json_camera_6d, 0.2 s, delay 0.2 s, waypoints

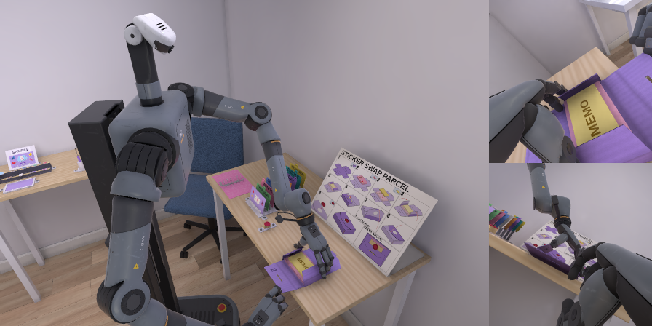R 106 448 954, 53 18 83, 47 -88 -11, 16, tips 17 23 108, 26 69 109, 6 44 75, -13 40 66. L 234 345 1047, 1 87 49, -55 -40 73, 96, tips 16 31 113, 31 -122 115, 6 -102 123, -17 -100 121. Base. Camera 852, -5 -86 -50
{"right": {"position": [0.106, 0.448, 0.954], "rotation": [-0.703, -0.446, 0.553, 0.470, -0.876, -0.109], "gripper": 0.016, "thumb": [0.017, 0.023, 0.108], "index": [0.026, 0.069, 0.109], "middle": [0.006, 0.044, 0.075], "ring": [-0.013, 0.040, 0.066]}, "left": {"position": [0.234, 0.345, 1.047], "rotation": [-0.837, 0.276, -0.473, -0.547, -0.404, 0.733], "gripper": 0.096, "thumb": [0.016, 0.031, 0.113], "index": [0.031, -0.122, 0.115], "middle": [0.006, -0.102, 0.123], "ring": [-0.017, -0.100, 0.121]}, "base": [0.000, 0.000, 0.000]}

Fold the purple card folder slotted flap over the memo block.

{"right": {"position": [0.116, 0.422, 0.943], "rotation": [-0.677, -0.485, 0.553, 0.603, -0.797, 0.039], "gripper": 0.017, "thumb": [0.018, 0.023, 0.108], "index": [0.026, 0.070, 0.108], "middle": [0.006, 0.044, 0.076], "ring": [-0.013, 0.040, 0.066]}, "left": {"position": [0.232, 0.347, 1.048], "rotation": [-0.838, 0.270, -0.475, -0.546, -0.413, 0.729], "gripper": 0.096, "thumb": [0.016, 0.028, 0.115], "index": [0.030, -0.117, 0.118], "middle": [0.006, -0.098, 0.126], "ring": [-0.017, -0.100, 0.121]}, "base": [0.000, 0.000, 0.000]}
